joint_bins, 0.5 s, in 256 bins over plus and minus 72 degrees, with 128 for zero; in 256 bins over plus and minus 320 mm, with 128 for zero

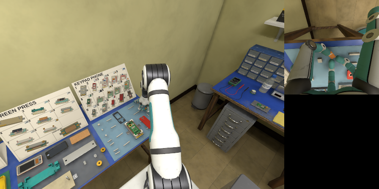R joints 32 56 83 0 41 -156, 579 -325 -1, 0 0 -100, -56 83 0, 22, tips 0 -19 132, 112 -36 130, 11 15 133, -11 15 132, -111 -36 131. Torso joints 740. Base. Camera 9 136 850, 58 -43 -69, -60 -80 0

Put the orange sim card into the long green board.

128 125 129 128 129 128 11 128 129 128 127 128 129 128 128 128 128 128 128 129 128 130 128 128 128 128
